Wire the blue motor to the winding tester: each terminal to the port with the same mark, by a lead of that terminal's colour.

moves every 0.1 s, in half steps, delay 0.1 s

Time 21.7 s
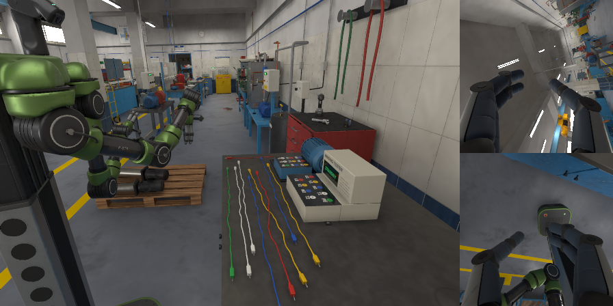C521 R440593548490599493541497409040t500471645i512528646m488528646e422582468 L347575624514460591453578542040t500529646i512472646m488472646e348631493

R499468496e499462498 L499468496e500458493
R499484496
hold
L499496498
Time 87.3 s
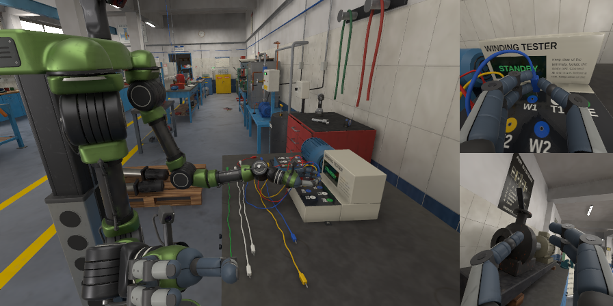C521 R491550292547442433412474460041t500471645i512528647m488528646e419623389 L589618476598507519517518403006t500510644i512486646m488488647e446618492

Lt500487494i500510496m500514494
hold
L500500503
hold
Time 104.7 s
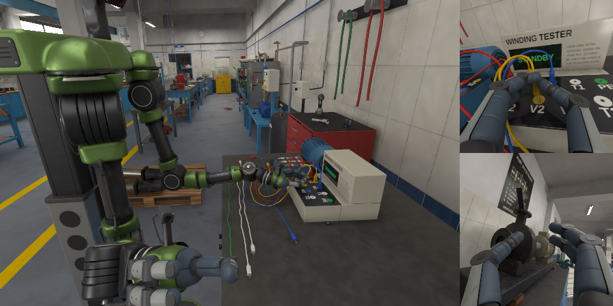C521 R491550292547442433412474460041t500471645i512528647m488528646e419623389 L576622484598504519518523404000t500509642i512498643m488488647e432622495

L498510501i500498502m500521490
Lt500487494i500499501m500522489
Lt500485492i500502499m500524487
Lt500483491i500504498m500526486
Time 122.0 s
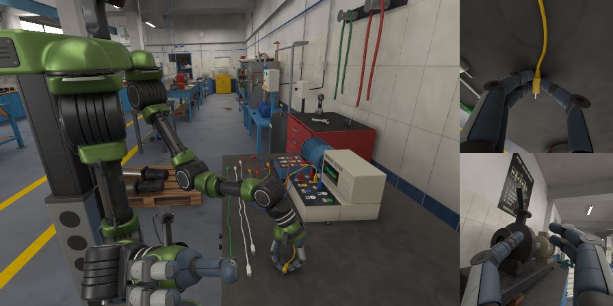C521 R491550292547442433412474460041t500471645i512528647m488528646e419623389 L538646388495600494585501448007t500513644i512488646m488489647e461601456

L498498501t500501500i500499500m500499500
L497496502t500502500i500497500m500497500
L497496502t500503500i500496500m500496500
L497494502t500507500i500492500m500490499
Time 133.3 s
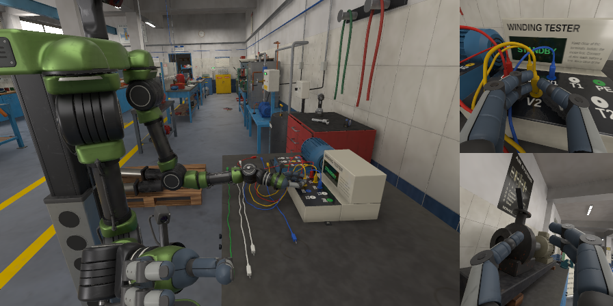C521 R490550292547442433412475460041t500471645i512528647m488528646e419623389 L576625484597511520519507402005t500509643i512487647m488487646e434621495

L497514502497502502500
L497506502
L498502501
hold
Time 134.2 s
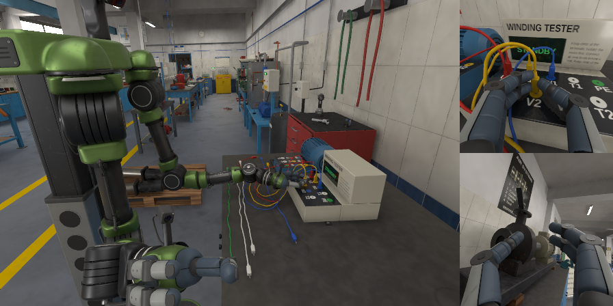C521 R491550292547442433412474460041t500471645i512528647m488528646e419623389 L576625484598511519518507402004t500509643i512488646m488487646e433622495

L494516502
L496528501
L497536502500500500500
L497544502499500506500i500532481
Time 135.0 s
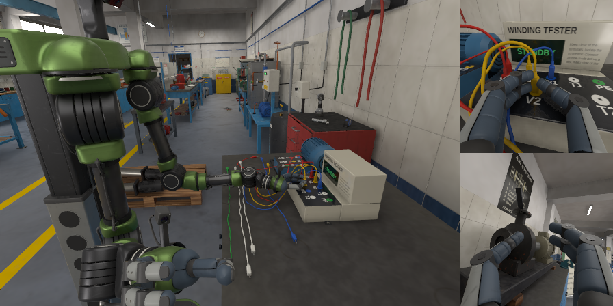C521 R490550291547442433412475460041t500471645i512528647m488528646e419623389 L576626484598503520519508402004t500509643i512488646m488487646e433621495

L495526504496500505500
L495510504497500502500
L495502504
L495496504496500501500
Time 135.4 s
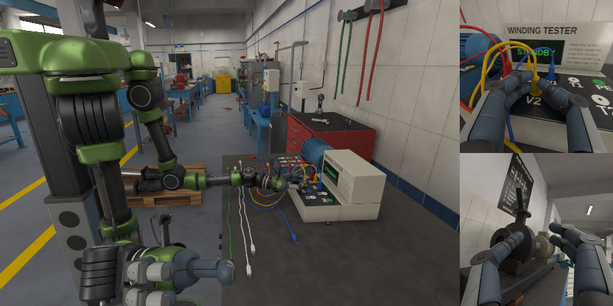C521 R490550292547442433412475460041t500471645i512528647m488528646e419623389 L576626484598504520519508402004t500509643i512488646m488487646e433622495

L495496504
hold
hold
hold
L497498502t500470480i500528485m500528485
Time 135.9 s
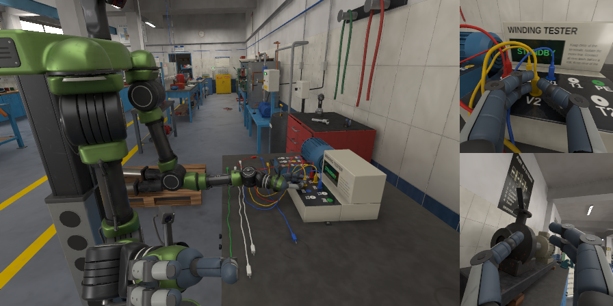C521 R491550292547442433412474460041t500471645i512528647m488528646e419623389 L576626484598504519519507402004t500509643i512488646m488487646e432622495

Lt500488493i500511494m500512494
Lt500511501i500491499m500492499
L493498500t500519502i500484500m500485500
L478494497498498497500t500521503i500482501m500484501
L456488488494498495500t500513502i500489501m500486501
L423482468480494493500t500504501m500490500
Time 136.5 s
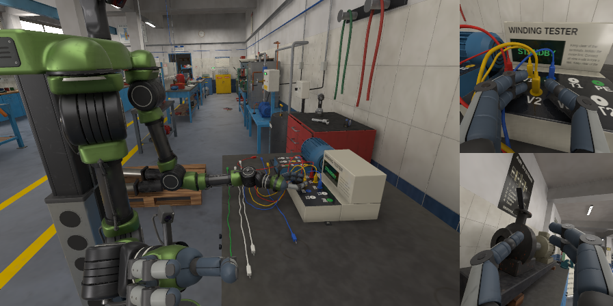C521 R491550292547442433412474460041t500471645i512528647m488528646e419623389 L575625484598504520520506402037t500528645i512473646m488473646e429622495

L398478447461490492500i500499500m500495500
L388478431444488495500t500499500i500501500m500502500
L392478423429486499500m500505500
L403482418420486507500
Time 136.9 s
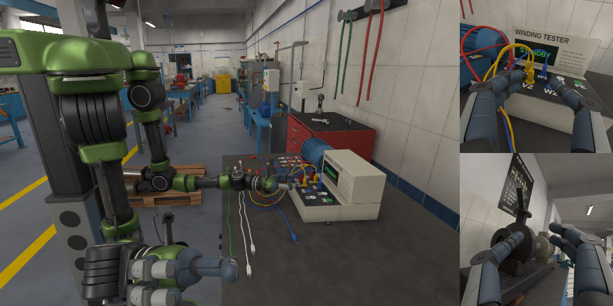C521 R491550292547442433412474460041t500471645i512528647m488528646e419623389 L560622476597505524525484404042t500530646i512472646m488469647e415623496

L412484413417486513500
L422486413417488520500
L428488414419488526500
L431494412421488535500
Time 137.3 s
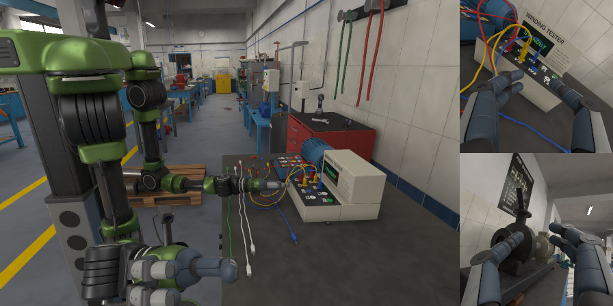C521 R491550292547442433412474460041t500471645i512528647m488528646e419623389 L546620462594523525534446423040t500529646i512472646m488472647e410623499

L431498405420488540500
L430502397423488548500
L429506393425490554500
L430510390431490562500
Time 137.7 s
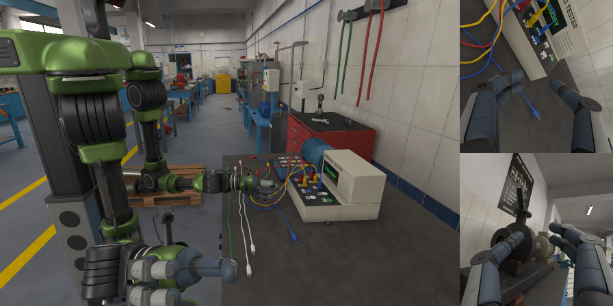C521 R491550292547442433412474460041t500471645i512528647m488528646e419623389 L536620446584552515552428454040t500529646i512472646m488472647e414623497

L430514390436492568500
L431518389445492574500
L433524391452492579500
L438538394464492585500
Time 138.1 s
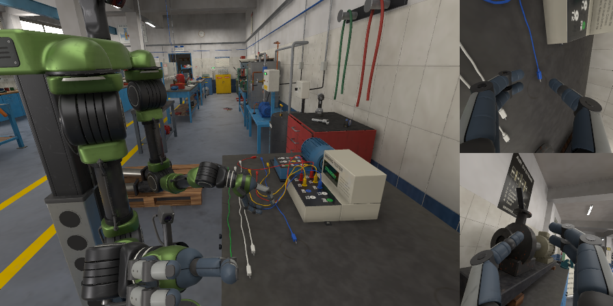C521 R491550292547442433412474460041t500471645i512528647m488528646e419623389 L525623428559580495578441481040t500529646i512472646m488472647e422623489

L445552401475494589500
L458560421488494584500
L472564443499494571500
L483556468505496554500
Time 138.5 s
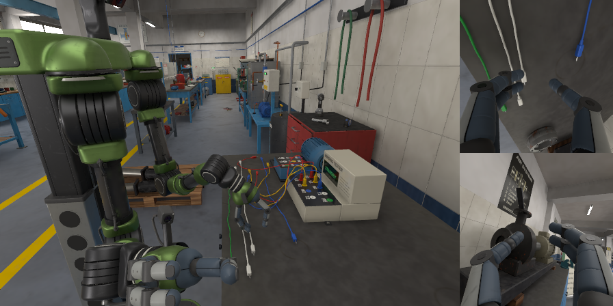C521 R491550292547442433412474460041t500471645i512528647m488528646e419623389 L516633413518597485598481490040t500529646i512472646m488472647e435619476

L491542484506496538500
L495526496
hold
hold
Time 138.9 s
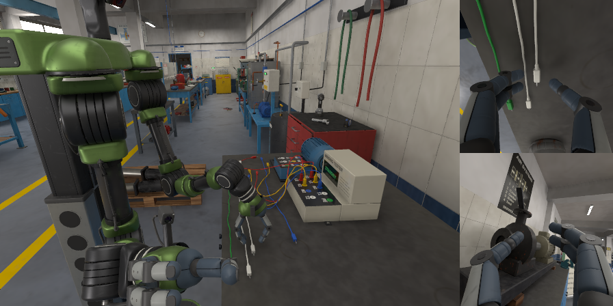C521 R491550292547442433412474460041t500471645i512528647m488528646e419623389 L514639410498599488600501492040t500529646i512472646m488472647e440617473

L498500501501500502500
hold
hold
hold
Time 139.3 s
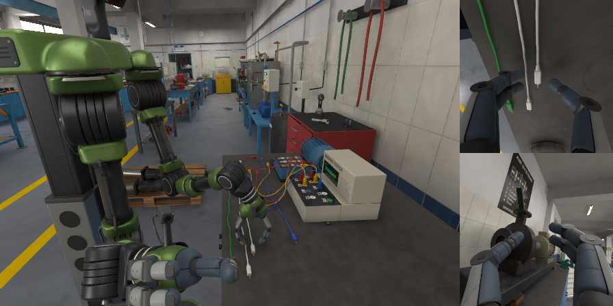C521 R491550292547442433412474460041t500471645i512528647m488528646e419623389 L514640410496599488600503492040t500529646i512472646m488472647e440617472

L498508501499498498500t500494500i500505500m500506500
L500516500499496498500t500493500m500505500
L498520501t500489497i500508498m500508498
L500518500500496500500t500497500i500502500m500503500
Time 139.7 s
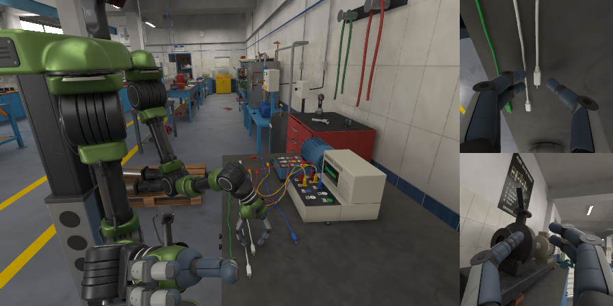C521 R491550292547442433412474460041t500471645i512528647m488528646e419623389 L514642409497599488600502494027t500522645i512478646m488477646e440617473

L498514501t500496501i500503501m500504501
L498512501t500498501i500502501m500503501
L498514501i500504500m500504500
L497518502t500490497i500507498m500508498
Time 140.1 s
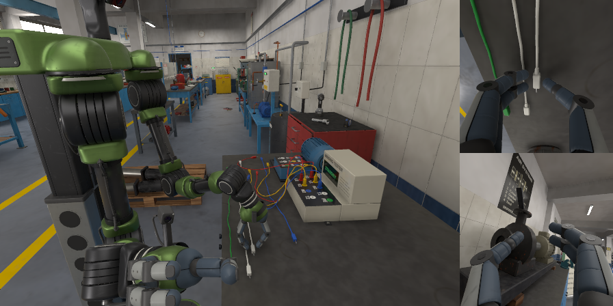C521 R491550292547442433412474460041t500471645i512528647m488528646e419623389 L515644409497599488600502495020t500519645i512481646m488481647e439617473

Lt500476489i500518493m500518493
Lt500497499i500503499m500503499
Lt500507503i500498502m500497502
Lt500509503i500497502m500496502
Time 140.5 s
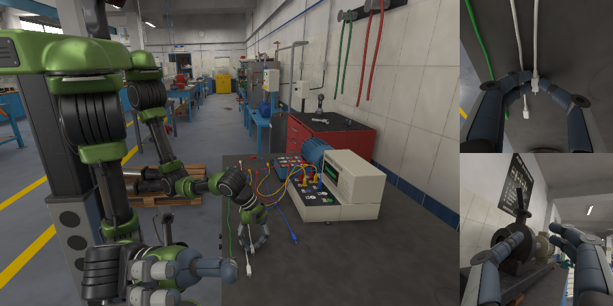C521 R491550292547442433412474460041t500471645i512528647m488528646e419623389 L514646409497599488600502495011t500514644i512485645m488486646e439617473

L500502503t500507502
Li500497502m500499500
Lt500498501i500502501m500505500
Lt500496501i500504501m500506500
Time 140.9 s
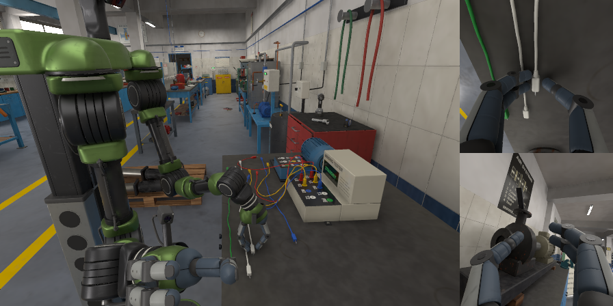C521 R491550292547442433412474460041t500471645i512528647m488528646e419623389 L515646409497599488600502495017t500518646i512484646m488484647e439617473

Lt500495500i500505500m500506500
Lt500494500i500506500m500506500
Lt500498500i500506500m500503500
Lt500492496i500506497m500506497
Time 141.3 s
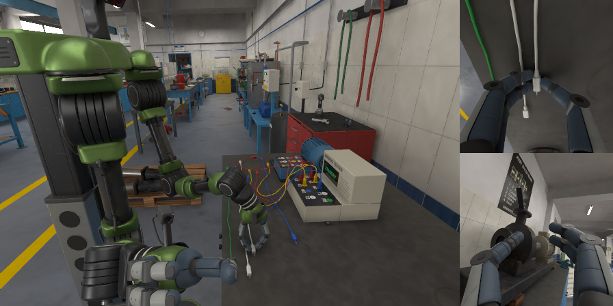C521 R491550292547442433412474460041t500471645i512528647m488528646e419623389 L515645409497599488600502495009t500515647i512487647m488489648e439617473

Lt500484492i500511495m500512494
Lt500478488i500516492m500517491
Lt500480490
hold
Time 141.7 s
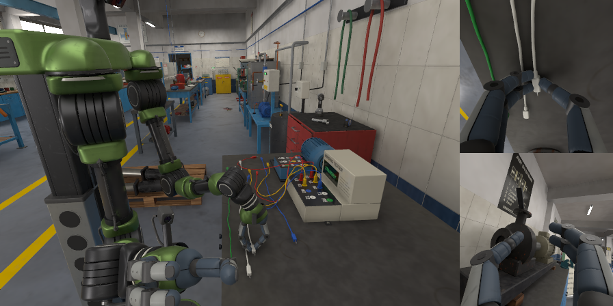C521 R491550292547442433412474460041t500471645i512528647m488528646e419623389 L514646409497599488600503495006t500512644i512488646m488490647e439617473

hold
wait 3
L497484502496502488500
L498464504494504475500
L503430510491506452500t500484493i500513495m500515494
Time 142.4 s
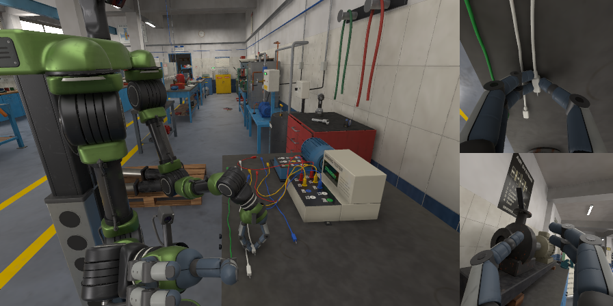C521 R491550292547442433412474460041t500471645i512528647m488528646e419623389 L515644409501599487600498494006t500512644i512488646m488490646e437618474

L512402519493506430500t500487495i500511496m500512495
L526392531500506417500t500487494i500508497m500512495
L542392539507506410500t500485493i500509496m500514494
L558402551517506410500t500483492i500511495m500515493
